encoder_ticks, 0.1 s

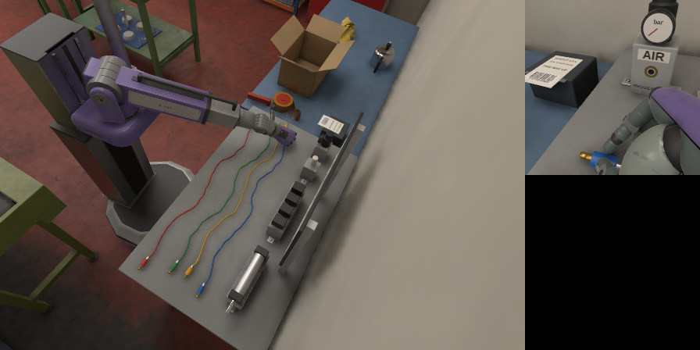R joints -22 74 99 25 -28 21, 676 344 25, 0 62 -79, 100 -5 -4, 0, tips 16 37 119, 17 60 121, 6 36 85, -9 31 77, -18 32 69. Torso joints 701. Base. Camera 811 -568 1126, -13 50 -86, 91 40 10
1792,2887,99,2335,1734,2292,0,16,37,119,17,60,121,6,36,85,-9,31,77,-18,32,69,701,0,0,2048

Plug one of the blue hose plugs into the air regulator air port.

1790,2879,102,2338,1743,2290,12,15,26,122,15,70,123,6,36,87,-9,31,78,-18,32,71,701,0,0,2048
